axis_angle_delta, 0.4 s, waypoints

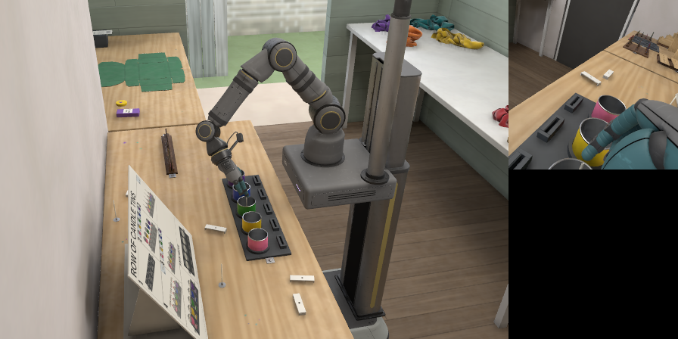R 359 156 87, -43 5 -90, 0 100 5, 6, tips 13 26 105, 13 53 105, 5 37 62. Base. Camera 619 1413 971, -19 -83 -53, -98 21 1

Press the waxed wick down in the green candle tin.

position: -0.1 -0.8 1.6; rotation: 0.29 -0.95 -0.11 11.9; gripper: 0.7; thumb: 0.0 0.0 0.0; index: 0.0 0.1 0.0; middle: 0.0 0.0 0.0
base: 0.0 0.0 0.0
